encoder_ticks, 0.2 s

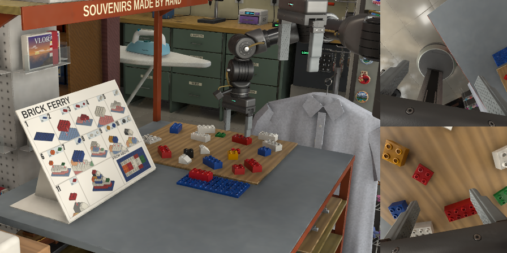R joints 91 96 -110 90 -71 0 -120, 275 -692 71, 0 1 -100, 41 -91 -1, 83. L joints 155 -7 -136 95 -25 60 -159, 457 5 447, 0 0 -100, 0 -100 0, 110. Torso joints 777. Base. Camera 992 965 639, -30 -91 -30, -95 30 3
3088,3141,796,3073,1236,2050,677,83,3815,1969,503,3127,1761,2733,240,110,777,0,0,2048

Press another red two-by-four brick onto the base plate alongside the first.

3107,3171,770,3008,1241,2068,501,83,3816,1968,503,3124,1760,2736,239,110,775,0,0,2048
